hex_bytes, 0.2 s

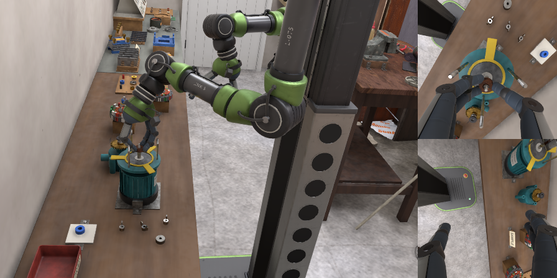R 68 566 1209, -27 95 -15, -96 -28 -9, 126, tips 0 -75 146, 12 74 147, -12 74 147. L -141 628 996, 0 100 0, -79 0 -61, 13, tips 0 15 143, 12 -14 146, -12 -15 146. Base. Camera 1607, 5 51 86, 100 -9 0

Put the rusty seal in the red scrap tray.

8008008008008008000008008008008008008008008008008037FC70F8028037E3FF1800800800800800800800800800800800800
